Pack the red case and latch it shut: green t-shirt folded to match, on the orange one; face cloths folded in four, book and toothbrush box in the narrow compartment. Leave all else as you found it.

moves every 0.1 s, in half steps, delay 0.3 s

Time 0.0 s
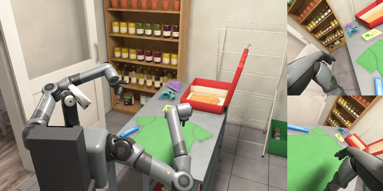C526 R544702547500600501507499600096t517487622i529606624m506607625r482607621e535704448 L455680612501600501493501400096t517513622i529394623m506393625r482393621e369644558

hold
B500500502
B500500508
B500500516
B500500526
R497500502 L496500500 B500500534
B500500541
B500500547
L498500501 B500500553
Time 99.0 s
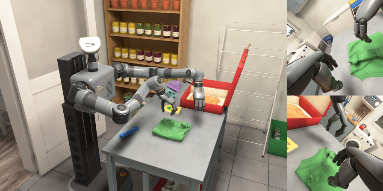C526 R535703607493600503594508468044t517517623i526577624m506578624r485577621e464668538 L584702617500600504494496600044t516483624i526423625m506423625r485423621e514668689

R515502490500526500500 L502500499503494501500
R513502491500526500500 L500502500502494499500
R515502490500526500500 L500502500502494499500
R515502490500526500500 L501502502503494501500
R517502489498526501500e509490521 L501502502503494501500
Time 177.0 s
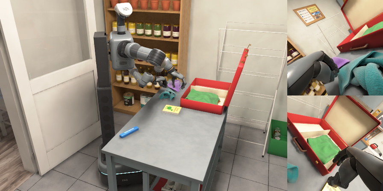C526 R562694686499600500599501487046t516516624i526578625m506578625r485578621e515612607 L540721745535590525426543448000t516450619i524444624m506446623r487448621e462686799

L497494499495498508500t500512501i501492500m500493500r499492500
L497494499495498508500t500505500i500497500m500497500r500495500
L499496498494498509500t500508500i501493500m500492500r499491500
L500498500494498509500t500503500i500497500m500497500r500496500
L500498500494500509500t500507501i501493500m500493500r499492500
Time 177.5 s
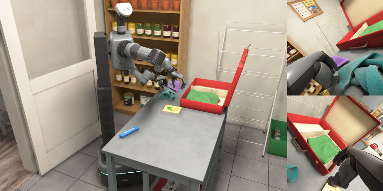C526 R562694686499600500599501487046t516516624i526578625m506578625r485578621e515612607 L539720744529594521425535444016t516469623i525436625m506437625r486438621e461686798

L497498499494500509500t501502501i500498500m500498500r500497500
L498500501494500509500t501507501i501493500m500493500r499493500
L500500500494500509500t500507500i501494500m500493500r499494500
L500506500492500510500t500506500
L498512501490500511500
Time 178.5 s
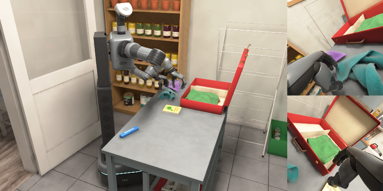C526 R562694686499600500599501487046t516516624i526578625m506578625r485578621e515612607 L538722744511599508421513440046t517484624i526422625m506422625r485422621e459687796

L500516500499500503500e505498504
L501516502498500501500
L501516502498500501500
L500514500
L500512500
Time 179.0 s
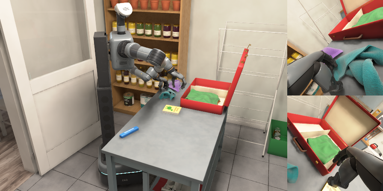C526 R562694686499600500599501487046t516516624i526578625m506578625r485578621e515612607 L538727744506600505421508440046t517485624i526422625m506422625r485422621e459687796

L500508500
hold
hold
hold
hold
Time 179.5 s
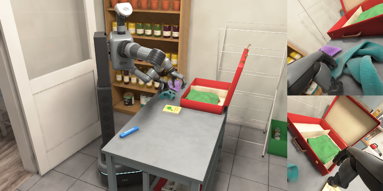C526 R562694686499600500599501487046t516516624i526578625m506578625r485578621e515612607 L538731744506600505421508440046t517485624i526422625m506422625r485422621e458687796

L500502500
L500506500
L500508500
L500508500
L500508500
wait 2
L498506501
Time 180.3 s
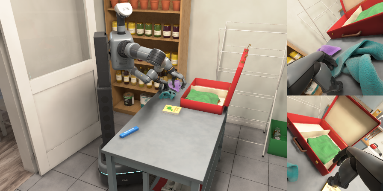C526 R562694686499600500599501487046t516516624i526578625m506578625r485578621e515612607 L539732744506600505421508440046t517485624i526422625m506422625r485422621e458687796

hold
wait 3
L501504502t500497500i500501500m500501500r500504500
L502506503t501492499i500504499m500502499r501506500
L502506503t500499500i500501500m500501500r500503500
L502504503t500491499i500506500m500503500r500503500
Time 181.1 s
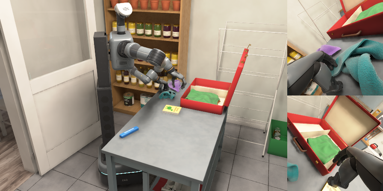C526 R561694686499600500599501487046t516516624i526578625m506578625r485578621e515612607 L538732744507600505421508440046t517485624i526422625m506422625r485422621e458687796

L502504503t499500500i500501500m500502500r500501500
L503504505t500499500i500501500m500501500r500502500
L502504503499500503500t501492499i500506500m500503500r500503500
L502504503t500500501i500501500m500502500r500502500
L503504505t500498500i500504500m500505500r500503500
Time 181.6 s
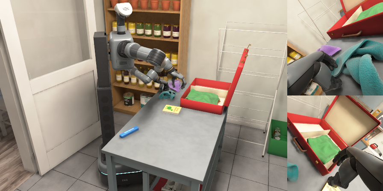C526 R561694686499600500599501487046t516516624i526578625m506578625r485578621e515612607 L539732744507600505421508440035t517477623i526425624m506425624r485428621e458687796

L503506505i500504500m500505500
L503504505t500498500r500503500
L502504503t500498500i500503500m500504500
L502506503t500497500i500504500m500504500r500503500
L503506505t500497500
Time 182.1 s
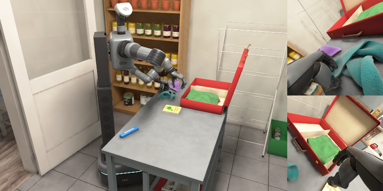C526 R561694686499600500599501487046t516516624i526578625m506578625r485578621e515612607 L540732745506600504420508440029t517475623i526429624m506430624r485431621e459687797

L503504505t500497500i500503500m500504500r500504500
Lt500497500i500503500
L502506503t500497500i500503500m500504500r500504500
L503506505t500497500
L503506505t500497500i500503500m500504500r500503500
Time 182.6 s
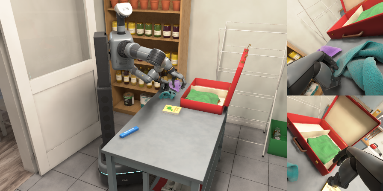C526 R561694686499600500599501487046t516516624i526578625m506578625r485578621e515612607 L541732746506600504420508440020t517471623i525434624m506435624r486435621e459687797

Lt500496500i500503501
L502506506m500504500r500504500
L502506506t500495500i500504500
Lt500494500i500505500m500505500r500505500
L500506504i500505500m500505500r500505500
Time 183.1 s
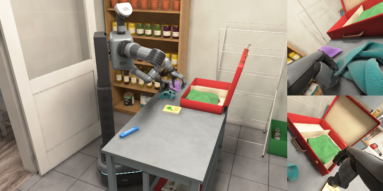C526 R561694686499600500599501487046t516516624i526578625m506578625r485578621e515612607 L542732746506600504420508440012t517468624i525438624m506441625r486440621e459687797

L499506503t500494500i500505500m500505500r500505500
Lt500493499i500500499m500505500r500505500
Lt500491499m500506500r500505500
Lt501490497i499506499m500502499
Lt503479492i499513497m500505496
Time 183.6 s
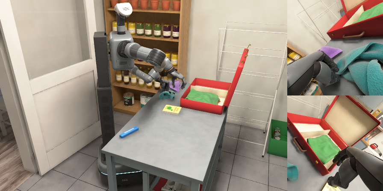C526 R562694686499600500599501487046t516516624i526578625m506578625r485578621e515612607 L543732747506600504420508440004t516465625i524442625m506447625r487447621e459687797

Lt504468485i498520493m500509494r500502500
L498506501t505466483i498520491m500511494
Lt505467484
hold
hold
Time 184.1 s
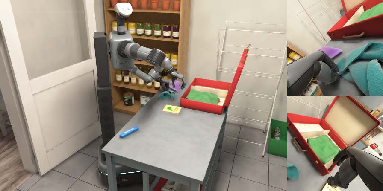C526 R562694686499600500599501487046t516516624i526578625m506578625r485578621e515612607 L543732747506600504421508440000t516461624i524443625m506448625r487452621e459687797

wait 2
L498498501500500500500
L498488501503502498500
L500482500503504498500
L500480500502504496500
L500480500502506496500
L500482500503508498500
L503482501503508498500
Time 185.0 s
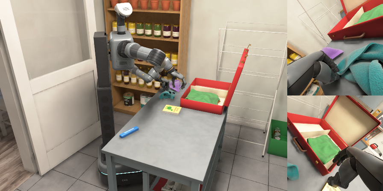C526 R562694686499600500599501487046t516516624i526578625m506578625r485578621e515612607 L543730747508600506420510441000t516461624i524443625m506448625r487453621e459687798

L501482502501508497500
L501484502501508497500
L501484502502508499500
L503484501502510499500
L504484502500512500500
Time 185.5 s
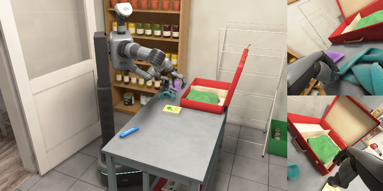C526 R562694686499600500599501487046t516516624i526578625m506578625r485578621e515612607 L543725747511599507416513447000t516461624i524443625m506448625r487453621e460686800

L504486502500514500500
L501486502499516498500
L501486502501518497500e504486528
L502486503501518497500e507484529
L504486502500518500500
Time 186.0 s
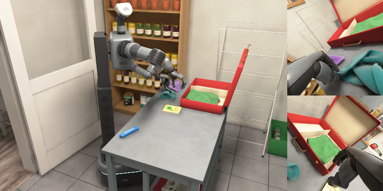C526 R562694686499600500599501487046t516516624i526578625m506578625r485578621e515612607 L544721748512599507412514455000t516461624i524443625m506448625r487453621e460684804

L504486502500520500500
L505486504499522498500
L502486503499524498500
L502486503499524498500
L503488505500524500500
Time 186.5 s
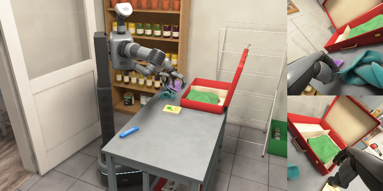C526 R562694686499600500599501487046t516516624i526578625m506578625r485578621e515612607 L545717748514599505405515471000t516460624i524443625m506448625r487453621e461680811

L505490504500526500500
L505490504499528498500
L505488504499528498500e506464539
L505490504499530498500
L505490504499532498500
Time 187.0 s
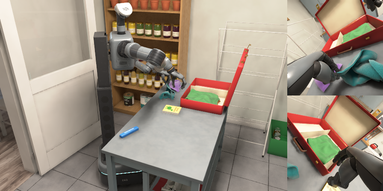C526 R562694686499600500599501487046t516516624i526578625m506578625r485578621e515612607 L546714749516599501401516493000t517460624i524443625m506448625r487453621e460674820

L505492504500528500500
L502494503500518500500
hold
hold
hold
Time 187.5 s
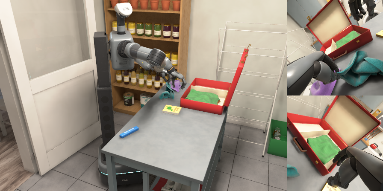C526 R562694686499600500599501487046t516516624i526578625m506578625r485578621e515612607 L547711750516599497403517520000t517460624i524443625m506448625r487453621e462665829

hold
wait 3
R504508509507490500500
R506516520514482500500t500501500i500499500m500499500r500499500
R508520523517478501500
R508520523519478500500
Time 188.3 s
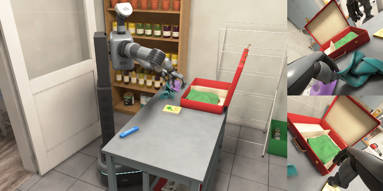C526 R562694686499600500599501487046t516516624i526578625m506578625r485578621e515612607 L547711750516599496404517523000t517460624i524443625m506448625r487453621e462663830

R505522523519480500500
R505522523517482501500t500501500r500499500
R502522522517482501500m500499500
R502522522516482502500
R501522521516482502500i500499500
